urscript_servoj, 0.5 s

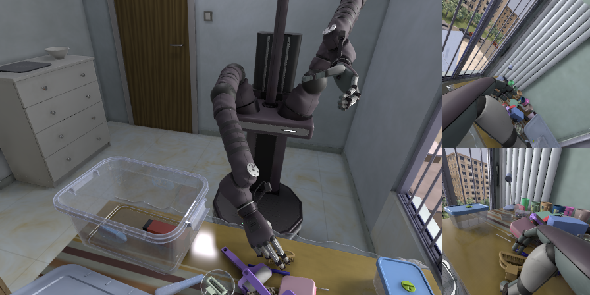R joints -3 84 19 44 20 17 -35, 792 112 23, -2 57 -82, 93 31 19, 63, tips 15 3 140, 24 81 141, 6 80 141, -9 32 70, -22 32 63. L joints 15 -13 26 131 43 -14 35, 561 163 473, 69 -68 -24, -66 -73 17, 114, tips 15 24 137, 21 -109 141, 4 -109 141, -13 -110 136, -28 -111 118. Torso joints 536. Camera 1330 43 688, -84 -19 -51, -24 97 2
servoj([-0.0505, 1.4732, 0.3402, 0.7679, 0.3500, 0.3045, -0.6183]) # right
rq_move(115) # right
set_thumb([0.015, 0.003, 0.140]) # right
set_index([0.024, 0.081, 0.141]) # right
set_middle([0.006, 0.080, 0.141]) # right
set_ring([-0.009, 0.032, 0.070]) # right
set_little([-0.022, 0.032, 0.063]) # right
servoj([0.2542, -0.2332, 0.4600, 2.2946, 0.7517, -0.2366, 0.6160]) # left
rq_move(0) # left
set_thumb([0.015, 0.024, 0.137]) # left
set_index([0.021, -0.109, 0.141]) # left
set_middle([0.004, -0.109, 0.141]) # left
set_ring([-0.013, -0.110, 0.136]) # left
set_little([-0.028, -0.111, 0.118]) # left
set_torso([0.536])

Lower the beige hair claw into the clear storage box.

rq_move(145) # right
set_thumb([0.015, 0.009, 0.140]) # right
set_index([0.024, 0.071, 0.141]) # right
set_middle([0.006, 0.071, 0.141]) # right
set_little([-0.022, 0.031, 0.063]) # right
